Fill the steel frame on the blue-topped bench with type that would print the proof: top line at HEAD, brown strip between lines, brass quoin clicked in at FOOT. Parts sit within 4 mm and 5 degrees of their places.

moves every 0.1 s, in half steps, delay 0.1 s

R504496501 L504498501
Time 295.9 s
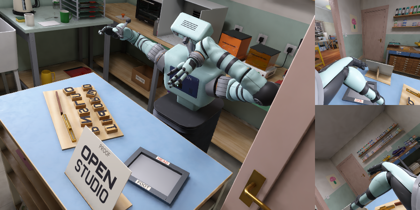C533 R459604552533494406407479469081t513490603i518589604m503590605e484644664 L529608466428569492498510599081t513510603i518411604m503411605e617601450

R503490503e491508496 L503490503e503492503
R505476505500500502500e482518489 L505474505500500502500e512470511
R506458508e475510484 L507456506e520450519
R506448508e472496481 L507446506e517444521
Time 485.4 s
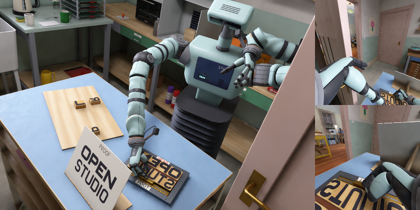C533 R519681406559574467452499412000t518537568i515539604m505537562e501613504 L577588444431569476476510597081t513510603i518411604m503411605e671576458

hold
Ri499502501
R502516507i499503501
R502510507
R503506505
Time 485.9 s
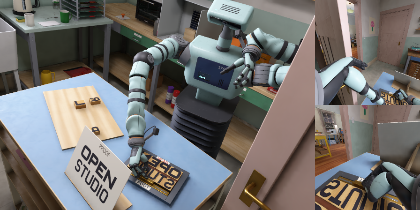C533 R519681406559574467452499412000t518537568i515539604m505537562e501612504 L577588444431569476476510597081t513510603i518411604m503411605e671576458

R503502505i499503501
R502500507
hold
hold
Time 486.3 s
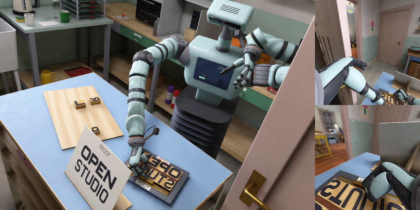C533 R519681407559574468452500412000t518537568i514540605m505537562e501611505 L577588443431569476476510597081t513510603i518411604m503411605e671576458

hold
R501488504
R499472506
R492452516499504498500i500499500
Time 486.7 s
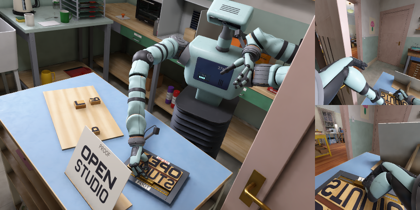C533 R519679407559574468452500412000t518537568i514542605m505537562e501608505 L577588444431569476476510597081t513510603i518411604m503411605e671576458

R485440533496508493500
R477434550493510488500
R473432559491510485500i500499500
R473438557491508485500
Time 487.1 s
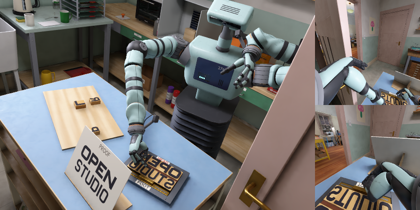C533 R515666414561569461446500416000t518537568i514541605m505537562e486602518 L577588444431569476476510597081t513510603i518411604m503411605e671576458

R478448548493508488500e455486555
R485462533496506491500e474488537
R492474523498504493500e484494525
R497484514
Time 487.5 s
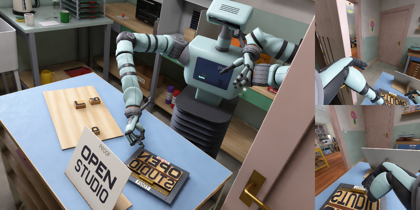C533 R511656423563562454441500419000t518537568i515540604m505537562e478599528 L576588444431569476476510597081t513510603i518411604m503411605e671576458

hold
hold
hold
hold
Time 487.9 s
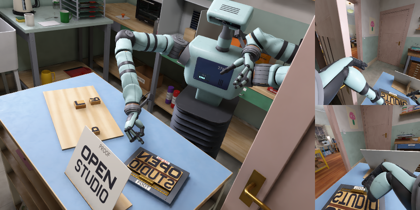C533 R510655424564562454441500419000t518537568i515540604m505537562e478599528 L577588444431569476476510597081t513510603i518411604m503411605e671576458

hold
R502498500
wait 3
R501498502t500500502i500503501
Rt499498515i498515504
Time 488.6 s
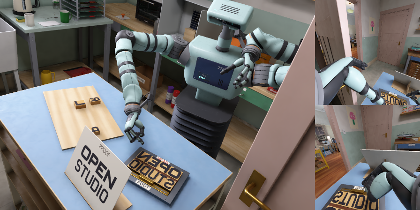C533 R511655423564562454441500419000t518537568i514540605m505537562e478599528 L577588444431569476476510597081t513510603i518411604m503411605e671576458

Rt497484532i497532503
Rt496464534i498542499
Rt496455522i500537497
Rt498466507
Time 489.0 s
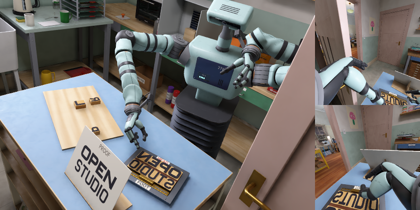C533 R511655423564562454441500419036t514508605i512578607m505537562e478599528 L577588444431569476476510597081t513510603i518411604m503411605e671576458

Rt499482499
Rt500493498
hold
hold
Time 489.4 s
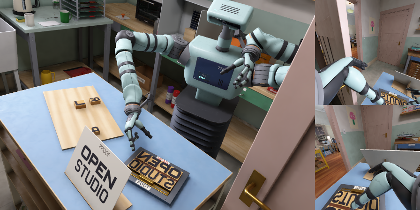C533 R511655423564562454441500419060t513490603i513589604m505537562e478599528 L577588444431569476476510597081t513510603i518411604m503411605e671576458

hold
hold
hold
hold
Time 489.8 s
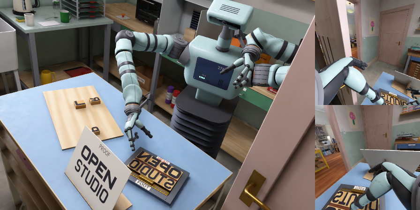C533 R511655423564562454441500419061t513489603i513589604m505537562e478599528 L577588444431569476476510597081t513510603i518411604m503411605e671576458

hold
hold
hold
hold
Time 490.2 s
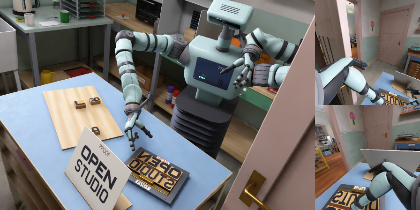C533 R511655423564562454441500419061t513489603i513589604m505537562e478599528 L577588444431569476476510597081t513510603i518411604m503411605e671576458

done
